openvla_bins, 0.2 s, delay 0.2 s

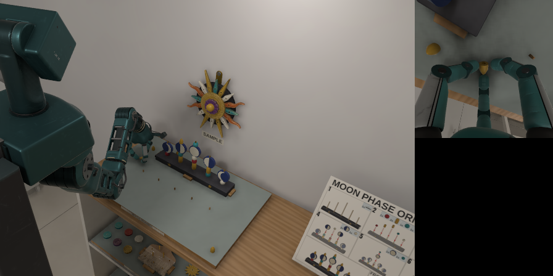R -273 78 1431, -8 81 58, -55 45 -71, 22, tips 0 -18 152, 18 11 153, -16 9 153. Base. Camera 952, 8 -81 -58

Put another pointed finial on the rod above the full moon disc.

128 128 128 128 128 128 0 128 132 127 123 126 126 133 125 127 128 128 128
